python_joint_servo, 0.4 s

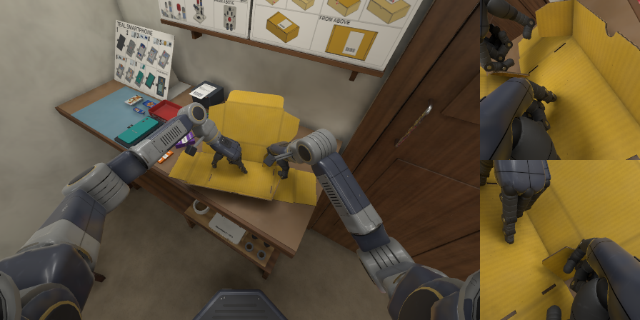R joints 36 37 -57 100 28 -82 11, 524 -120 49, -2 0 -100, 94 35 -2, 29, tips 16 16 107, 16 77 108, 6 44 74, -10 40 66, -21 39 60. L joints 17 65 -70 51 94 -79 -77, 551 39 13, 1 1 -100, 21 98 1, 70, tips 15 11 122, 15 -105 124, 6 -43 74, -10 -40 66, -21 -39 59. Torso joints 549. Base. Head 0 50. Camera 112 4 586, 64 0 -77, 0 -100 0
right.servo_j([0.622, 0.654, -0.989, 1.741, 0.484, -1.432, 0.197])
right.gripper.move(0.029)
right.move_thumb(0.016, 0.016, 0.107)
right.move_index(0.016, 0.077, 0.108)
right.move_middle(0.006, 0.044, 0.074)
right.move_ring(-0.010, 0.040, 0.066)
right.move_little(-0.021, 0.039, 0.060)
left.servo_j([0.294, 1.141, -1.218, 0.888, 1.634, -1.370, -1.338])
left.gripper.move(0.070)
left.move_thumb(0.015, 0.011, 0.122)
left.move_index(0.015, -0.105, 0.124)
left.move_middle(0.006, -0.043, 0.074)
left.move_ring(-0.010, -0.040, 0.066)
left.move_little(-0.021, -0.039, 0.059)
torso.move(0.549)
base.move(0.000, 0.000, 0.000)
head.move(-0.001, 0.871)

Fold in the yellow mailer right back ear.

right.servo_j([0.547, 0.712, -0.957, 1.636, 0.501, -1.387, 0.206])
right.move_thumb(0.016, 0.017, 0.106)
right.move_index(0.016, 0.078, 0.107)
right.move_ring(-0.010, 0.040, 0.067)
right.move_little(-0.021, 0.039, 0.059)
left.servo_j([0.288, 1.122, -1.221, 0.865, 1.637, -1.369, -1.369])
left.gripper.move(0.055)
left.move_thumb(0.013, 0.005, 0.123)
left.move_index(0.019, -0.107, 0.123)
left.move_middle(0.006, -0.044, 0.075)
left.move_ring(-0.010, -0.041, 0.066)
torso.move(0.548)
